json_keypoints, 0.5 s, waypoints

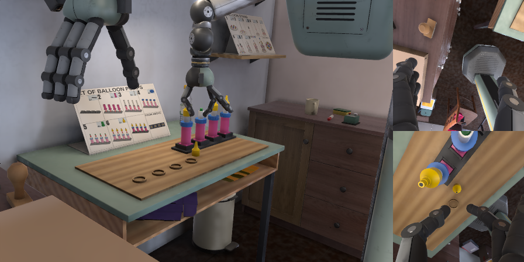R 484 -258 159, -1 -1 -100, -84 -54 1, 26, tips 0 -23 145, 23 99 132, 0 21 147, -23 102 129. L 333 354 323, 0 0 -100, 0 -100 0, 126, tips 0 76 145, 23 -74 147, 0 -74 147, -23 -74 147. Base. Camera -34 743 398, 45 -86 -26, -88 -47 5
{"right": {"points": [486.0, -257.0, 278.9, 503.8, -245.5, 158.5, 464.9, -270.1, 159.2], "thumb": [0.0, -22.7, 145.1], "index": [23.0, 99.5, 132.0], "middle": [0.0, 21.0, 146.9], "ring": [-23.0, 102.1, 129.1]}, "left": {"points": [333.5, 354.0, 443.1, 333.3, 280.8, 323.2, 333.2, 426.9, 323.0], "thumb": [0.0, 75.7, 144.9], "index": [23.0, -74.1, 146.5], "middle": [0.0, -74.1, 146.5], "ring": [-23.0, -74.1, 146.5]}, "base": [0.0, 0.0, 0.000]}

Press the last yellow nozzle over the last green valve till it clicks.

{"right": {"points": [483.7, -249.5, 207.4, 502.0, -237.3, 87.2, 462.9, -262.3, 87.6], "thumb": [0.0, -23.3, 144.7], "index": [23.0, 103.5, 129.0], "middle": [0.0, 21.2, 146.8], "ring": [-23.0, 102.2, 129.0]}, "left": {"points": [333.4, 353.1, 443.1, 333.3, 280.0, 323.1, 333.2, 426.1, 323.1]}, "base": [-1.3, -0.6, 0.000]}
